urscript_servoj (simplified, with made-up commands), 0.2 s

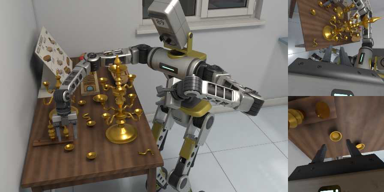R joints 92 30 -108 55 -70 65 145, 614 -215 860, 14 20 -97, -83 56 0, 64. L joints 96 62 -70 93 -39 87 -2, 409 185 1136, -12 -79 -61, -66 -39 64, 24. Torso joints 363. Base. Camera 1221 833 1743, -64 -58 -50, -67 75 -1
right: servoj([1.6081, 0.5152, -1.8813, 0.9551, -1.2300, 1.1414, 2.5299])
right: rq_move(107)
left: servoj([1.6749, 1.0754, -1.2240, 1.6312, -0.6771, 1.5271, -0.0377])
left: rq_move(199)
set_torso([0.363])
set_base([0.000, 0.000, 0.0000])

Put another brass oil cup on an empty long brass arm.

right: servoj([1.5873, 0.4974, -1.8769, 0.9287, -1.2259, 1.1270, 2.5266])
set_base([0.000, 0.000, -0.0003])
